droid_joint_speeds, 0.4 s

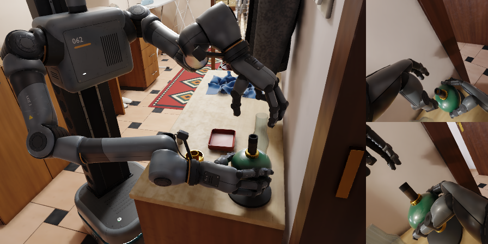R joints 34 21 -36 77 57 -15 59, 720 26 97, 17 95 -26, 99 -17 3, 96, tips 17 -10 123, 29 104 124, 6 104 125, -17 99 121. L joints 66 14 -32 72 20 -93 50, 720 34 246, 0 0 -100, -99 -15 0, 69, tips 16 -4 124, 27 -90 125, 6 -89 125, -13 -40 66. Torso joints 525. Base. Camera 967 -439 549, -61 60 -52, 73 68 -8

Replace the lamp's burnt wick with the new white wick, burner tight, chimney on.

[0.00, 0.00, 0.00, 0.00, 0.00, 0.00, 0.00, 0.13, 0.000, 0.000, 0.000, 0.000, 0.000, 0.000, 0.000, 0.002, -0.002, 0.000, 0.000, 0.000, -0.07, -0.02, -0.04, -0.02, -0.04, 0.07, 0.02, 0.38, 0.000, -0.012, 0.000, -0.001, 0.013, 0.000, 0.000, 0.012, 0.000, 0.000, 0.000, 0.000, 0.000, 0.000, 0.000, 0.000]
